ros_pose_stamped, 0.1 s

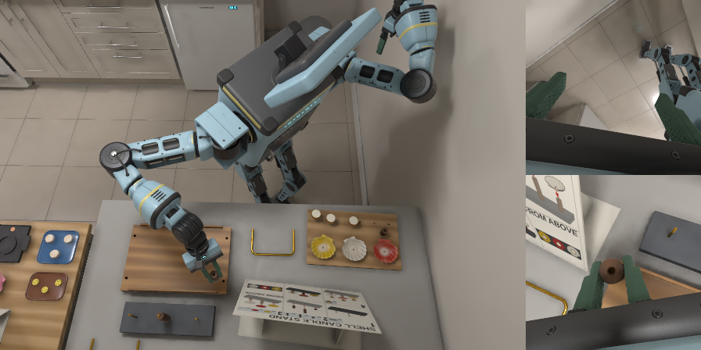R 292 -547 188, 56 -12 -82, -21 -98 0, 24. L 130 477 374, -1 0 -100, 0 -100 0, 110. Base. Camera 591 -582 1378, -34 30 -89, 69 73 -2
right_pose: {position: {x: 0.2919, y: -0.5468, z: 0.1884}, orientation: {x: 0.948, y: -0.102, z: 0.301, w: 0.033}}
right_gripper: {position: 0.0243}
left_pose: {position: {x: 0.1303, y: 0.4766, z: 0.3744}, orientation: {x: 1.000, y: -0.001, z: -0.006, w: 0.002}}
left_gripper: {position: 0.1100}
base: {forward: 0.0000, left: 0.0000, turn_left: 0.000}

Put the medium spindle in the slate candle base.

right_pose: {position: {x: 0.2503, y: -0.5797, z: 0.1895}, orientation: {x: 0.947, y: -0.114, z: 0.296, w: 0.037}}
right_gripper: {position: 0.0186}
left_pose: {position: {x: 0.1303, y: 0.4766, z: 0.3743}, orientation: {x: 1.000, y: -0.001, z: -0.006, w: 0.002}}
